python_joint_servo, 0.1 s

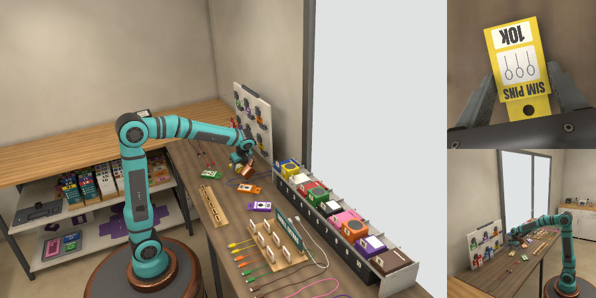R joints -4 3 114 26 68 74, 632 128 818, -6 39 -92, 99 15 0, 58. Camera 97 -1264 1759, 28 83 -48, 92 -37 -11
arm.servo_j([-0.069, 0.050, 1.988, 0.445, 1.180, 1.296])
arm.gripper.move(0.058)

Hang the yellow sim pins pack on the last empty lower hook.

arm.gripper.move(0.054)
